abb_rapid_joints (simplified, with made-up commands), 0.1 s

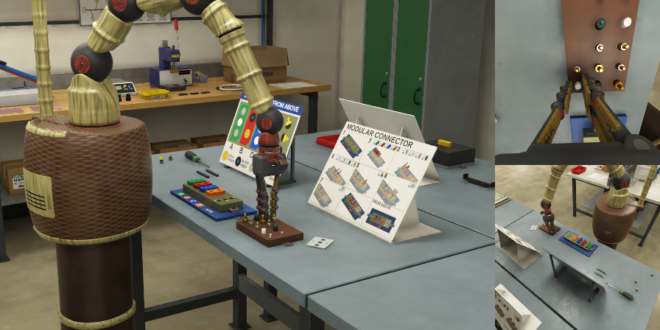R joints 62 35 38 81 0 26 -137, 298 -509 45, 0 1 -100, -97 26 0, 21. Torso joints 413. Base. Camera -1179 -1857 725, 69 67 -26, 70 -72 0
MoveAbsJ [62.3,35.3,38.5,80.6,0.2,25.7,-137.4], v10, fine, tool0;
g_MoveTo 20.6;
Set_torso [413.2];
Set_base [0.0,0.0,0.0];

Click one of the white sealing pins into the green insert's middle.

MoveAbsJ [62.3,35.3,38.5,80.5,0.2,25.8,-137.3], v10, fine, tool0;
g_MoveTo 0.0;
